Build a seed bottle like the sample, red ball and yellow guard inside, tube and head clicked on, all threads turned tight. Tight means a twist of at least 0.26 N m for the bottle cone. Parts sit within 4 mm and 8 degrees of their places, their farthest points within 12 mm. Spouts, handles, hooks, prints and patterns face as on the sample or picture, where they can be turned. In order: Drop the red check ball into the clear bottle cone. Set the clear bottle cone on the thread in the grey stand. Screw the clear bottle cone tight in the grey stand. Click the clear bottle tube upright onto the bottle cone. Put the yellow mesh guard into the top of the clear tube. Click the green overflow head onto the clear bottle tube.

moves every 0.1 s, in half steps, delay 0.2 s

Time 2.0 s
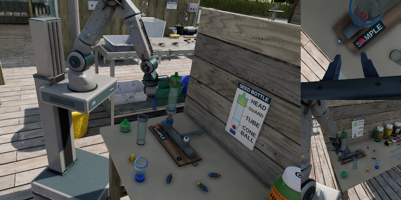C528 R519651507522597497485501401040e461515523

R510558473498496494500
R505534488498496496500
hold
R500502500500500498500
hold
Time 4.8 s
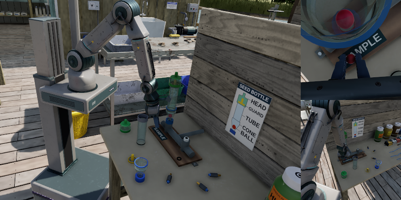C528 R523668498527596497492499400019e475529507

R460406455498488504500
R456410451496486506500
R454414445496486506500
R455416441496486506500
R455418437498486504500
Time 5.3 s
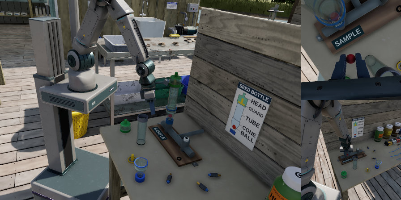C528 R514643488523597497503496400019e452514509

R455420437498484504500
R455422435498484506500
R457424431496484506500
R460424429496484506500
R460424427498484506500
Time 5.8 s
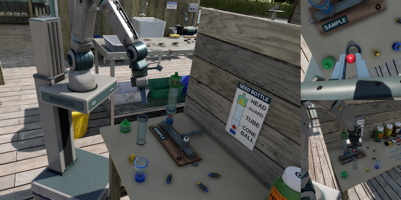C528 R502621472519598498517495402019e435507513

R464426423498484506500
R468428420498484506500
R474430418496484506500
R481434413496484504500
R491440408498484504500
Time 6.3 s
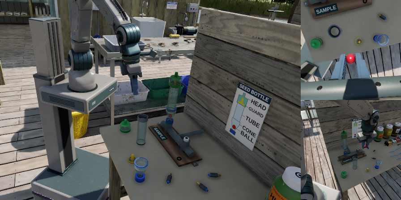C528 R492602453515599499532494405019e430506513

R503450406498484506500
R521478406498484506500
R538508415498486506500
R547548432498486504500
R550578452498484504500
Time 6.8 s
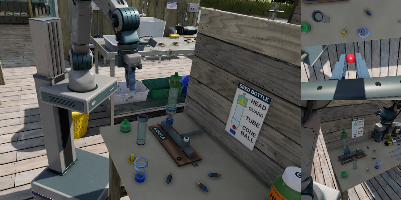C528 R491588429510599499545494411019e434511500

R544596471498484504500
R537604481498484504500
R527608488498486504500
R523610492498486504500
R518610495498486504500
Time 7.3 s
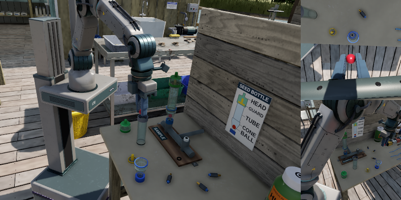C528 R502608417506600500557496418019e445524483

R512610495500486504500
R508608497500486504500
R506604500500488502500
R504582500498488502500
R500556500498488502500
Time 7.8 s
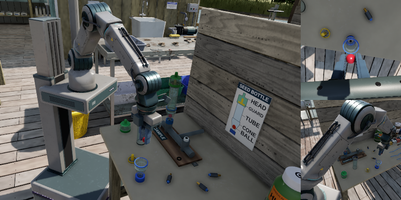C528 R506637416502600500568499426019e453536474

R500528500
hold
R500498500500500500500
hold
R498502498
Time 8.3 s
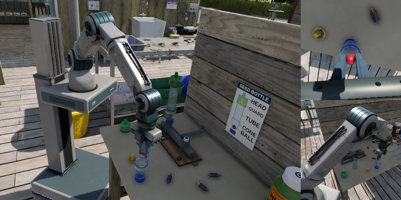C528 R507650416500600500573500432019e456542470

R492514495
R485528491
R487536493
R496536496
R500522500
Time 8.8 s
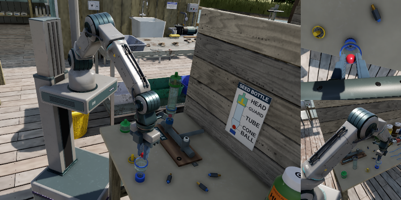C528 R505652415500600500573500432019e456543469

hold
hold
hold
R500500500500500500540
R500500500500500500540
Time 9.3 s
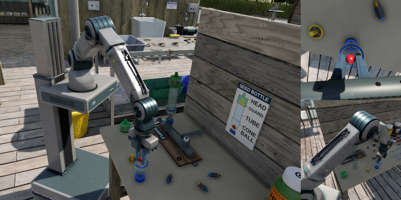C528 R504657414500600500573500432019e456546467

R500500500500500500537
hold
R500502500
R500514500
R500528500
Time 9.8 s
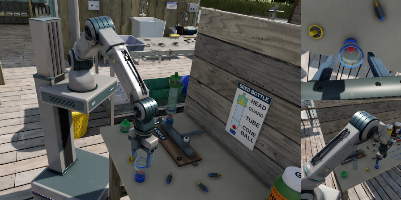C528 R504657414500600500573500432068e456546467

R500532500
R500526500
R500514500
hold
hold
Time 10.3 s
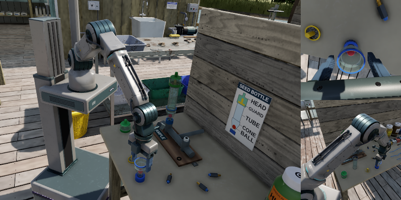C528 R504663414500600500573500432068e457549466

R500500500500500500480
R500500500
hold
hold
R500500500500500500495
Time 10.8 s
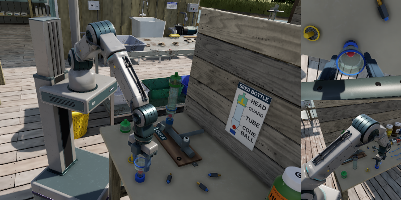C528 R505664414500600500573500432052e458549465

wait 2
R500484502500496500500
R504466506500492500500
R518448519500482500500
R533440536500474500500
R548438550500468500500
R555444558500466502500
R559452562500464502500
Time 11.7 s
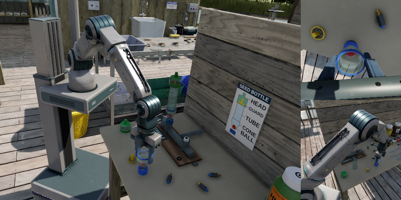C528 R508655418500600500580500441052e457544469

R561456563500464500500
R561458567500462500500
R563460567500462500500
R565466567500462500500
R565472567500464500500
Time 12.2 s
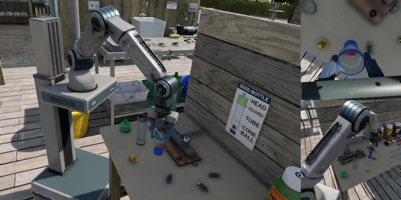C528 R523642434500600500595500469052e460538477

R563480565500464500500
R559490562502466500500
R546504545502468500500
R526516528500474500500
R511514513500484500500
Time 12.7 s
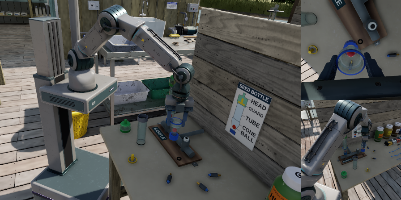C528 R540635451500600500600500502052e467538483

hold
hold
R500500498
R502500500
R517500509
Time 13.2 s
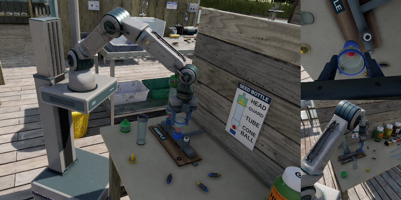C528 R543637455500600500599500515052e470540483

R534502519
R552510530
R559516534
R542522525
R521522510500500498500
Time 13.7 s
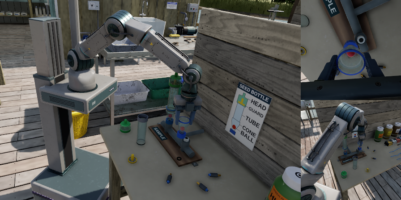C528 R550638458499600500599501515052e474543485

R506520502
R500518500
hold
R500504500500504500500
R498498500500528500500
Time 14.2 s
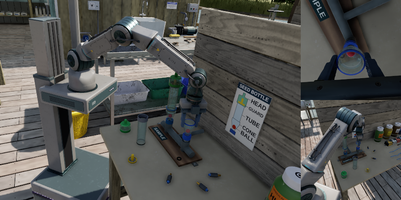C528 R556644461500600500599500515052e479548486

R498498500500556500500
R498498500500582500500
R498498500500598500500
R498498500500608500500
R498498500500610498500
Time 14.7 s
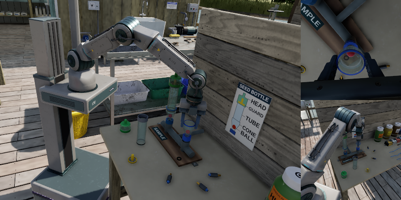C528 R556644461500600500598500480052e480547488

R498498500500608498500
R498498500500608498500
R498498500500608498500
R498498500500610498500
R498498502500610498500
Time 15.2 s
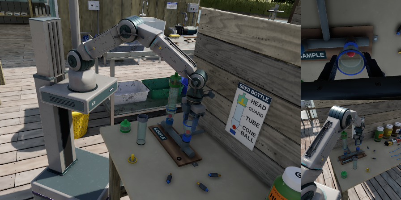C528 R556645461500600500539500408052e484546495

R498498502500608498500
R498498502500608500500
R498498502500608500500
R496498502502610500500
R498498502502610498500
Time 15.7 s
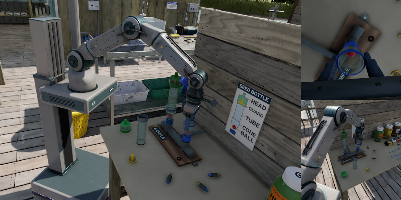C528 R556645461500600500446500416052e487546501

R498498502502608498500
R498498502502608498500
R498498502502608498500
R498498502502608498500
R498498504502608498500
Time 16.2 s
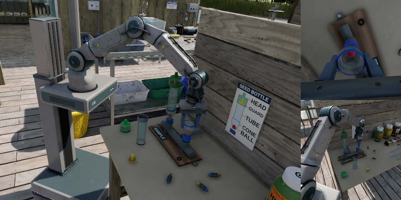C528 R556645461499600500400499498052e491547508

R498498504500610498500
R500498504500610498500
R500498502500608498500
R500498502500608498500
R500498502500606498500
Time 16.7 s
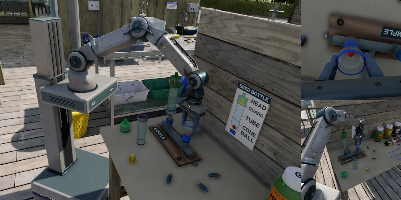C528 R556645461499600500442500582052e495550514

R500498502500590498500
R500498502500568498500
R500498502500538498500
hold
hold
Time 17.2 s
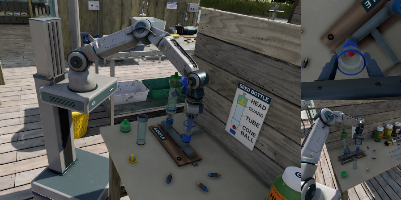C528 R556645461500600500522500598052e498553519

hold
R500498502500498500513
hold
hold
R500500500500500498500
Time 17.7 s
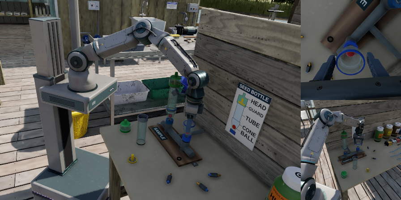C528 R556645461499600500528500596065e498553520

R500500500500484498500
R500500500500456500500
R500500498500424500500
R500500498500402500500
R498498500500390500500
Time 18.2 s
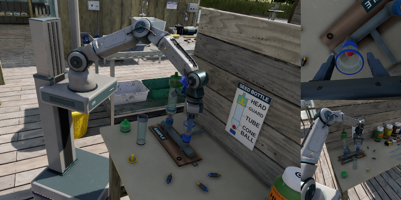C528 R556645461500600500507500600065e497552519

R498498500498386500500
R500498500498386500500
R500500500500386500500
R500498500500384500500
R498500500500384500500
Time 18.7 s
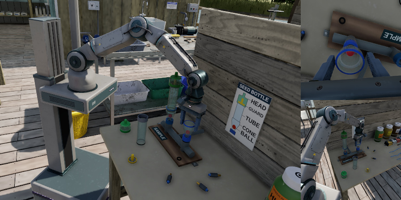C528 R556645461500600500421500561065e494549513

R500500500498386500500
R500500500498386500500
R500498500500384500500
R500498500500384502500
R500500498498386502500
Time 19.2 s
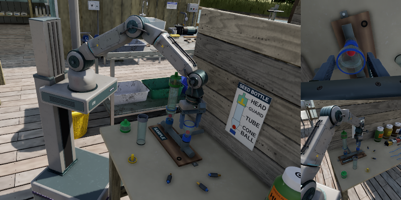C528 R556645461500600500407500463065e490546506

R500500500498386500500
R498500500500386500500
R498500500500386502500
R500500500500386502500
R500500500500384500500
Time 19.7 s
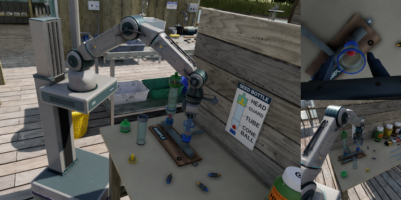C528 R555644461500600500484500401065e486545499

R500500500500384500500
R500500500500386500500
R500500500500386500500
R498500498498386500500
R498500500498386500500
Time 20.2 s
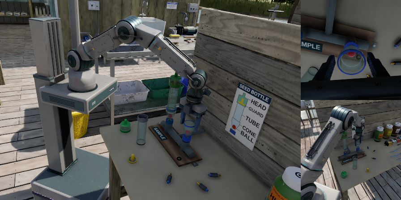C528 R556645461500600500577500436065e482546491

R500500502500384500500
R500500500500384502500
R500500498500386502500
R500500500500398500500
R500500500500416500500
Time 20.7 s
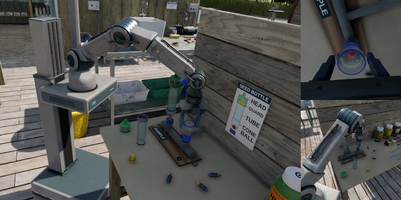C528 R555645461500600500594500533065e478549484

R500500500500444500500
R500500500500474500500
hold
hold
R500498500500500500482
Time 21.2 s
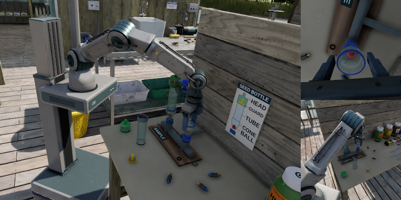C528 R555645461500600500564500577065e476551480

hold
hold
hold
R500500500500518500500
R500500500500546500500
R500500500500576500500
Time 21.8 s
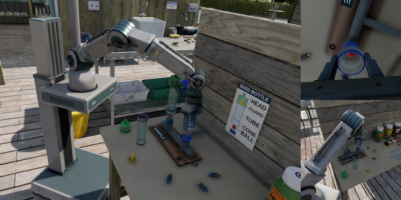C528 R555644461500600500564500577052e476551480

R500500500500598498500
R500500500500610498500
R500500498500614498500
R500500498500614498500
R498500498500616498500
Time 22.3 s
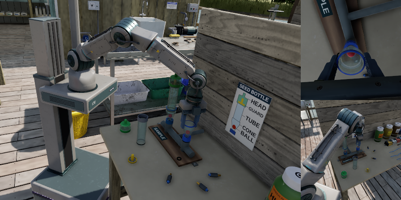C528 R556645461500600500598500519052e479548485

R498500498500616498500
R498500498500616498500
R496500498500616498500
R496500498498614498500
R496500498498614500500
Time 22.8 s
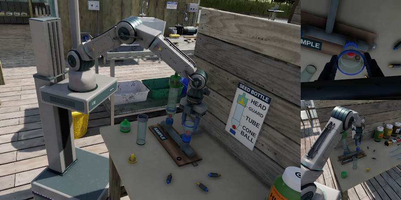C528 R556645461500600501567501425052e483547492

R496500500500616500500
R496500500500616500500
R494502500500616500500
R494502500500614500500
R496502500500614500500
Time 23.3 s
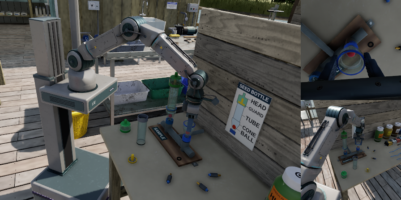C528 R556645461500600500470500405052e486546499

R496502502500616500500
R496502502500616500500
R496502502502614500500
R496502502502614500500
R498502502502616500500
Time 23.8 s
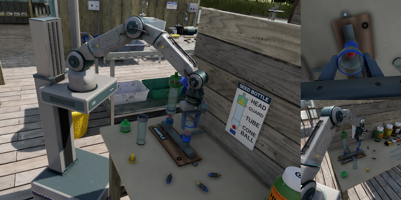C528 R556645460500600500403500477052e490547506

R498502502502616498500
R500504502502616498500
R500504502502614498500
R500504500500614498500
R500504500500616498500
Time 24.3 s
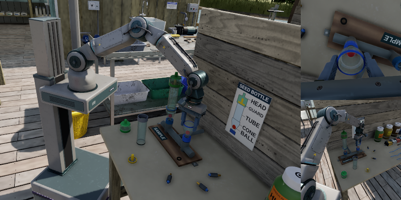C528 R555645461500600500430500572052e494549513

R502504500500604498500e516518527
R502504500500584500500
R502504500500556498500
R502504498500526498500
hold
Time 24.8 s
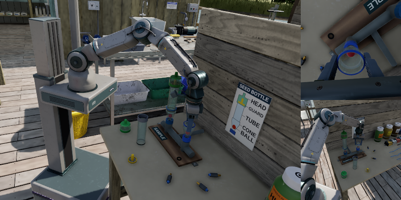C528 R555645461499600500516500599052e498553519

hold
R500500500500500500500
hold
hold
hold
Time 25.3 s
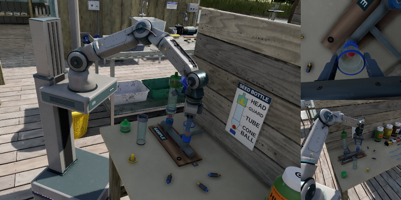C528 R555645461499600500528500596052e498553520

R500500498500500500513
hold
R500500500500498500500
R500502500500476500500
R502502500500448498500
R502502498500422500500
